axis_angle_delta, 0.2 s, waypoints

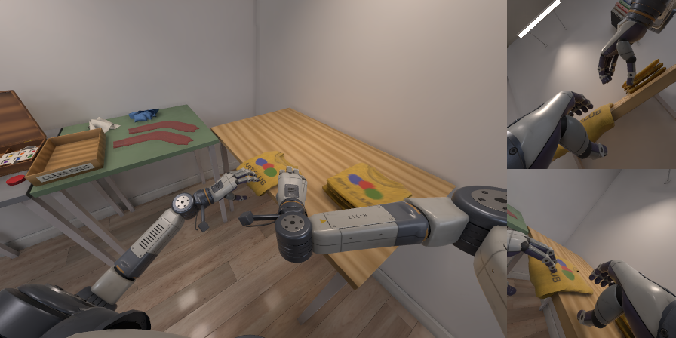R 515 46 62, 64 10 -76, 75 12 65, 62, tips 15 8 124, 21 85 125, 4 85 125, -13 86 122, -27 88 109. L 534 165 2, 60 -62 -51, -35 36 -86, 75, tips 15 -2 125, 21 -92 126, 4 -92 125, -12 -92 122, -28 -92 108. Base. Head 17 40. Camera 131 25 456, 73 23 -65, 30 -96 0

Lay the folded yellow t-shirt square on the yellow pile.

right position: 0.0 0.1 0.0; rotation: 0.05 0.23 -0.97 0.8; gripper: 6.2; thumb: 0.0 0.0 0.0; index: 0.0 0.0 0.0; middle: 0.0 0.0 0.0; ring: 0.0 0.0 0.0; little: 0.0 -0.1 0.0
left position: 0.7 -0.8 -0.3; rotation: -0.27 -0.43 0.86 0.3; gripper: 7.6; thumb: 0.0 0.1 0.0; index: 0.0 0.0 0.0; middle: 0.0 0.0 0.0; ring: 0.0 0.0 0.0; little: 0.0 -0.3 -0.1
base: 0.0 0.0 0.0
head: -0.1 0.0
